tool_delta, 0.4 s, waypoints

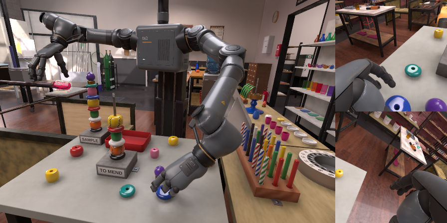R -472 94 728, 0 100 0, -43 0 -90, 96, tips 17 -13 122, 29 106 123, 6 107 125, -18 107 121. L 6 359 415, -30 87 39, 72 -7 69, 38, tips 16 -8 123, 27 -81 125, 6 -45 64, -14 -42 57. Camera 401, 1 31 95, 100 -3 0

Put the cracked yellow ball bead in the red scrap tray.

R500500500500500500500 L653482443498500500503t501501500i501496500m500501511r500502509
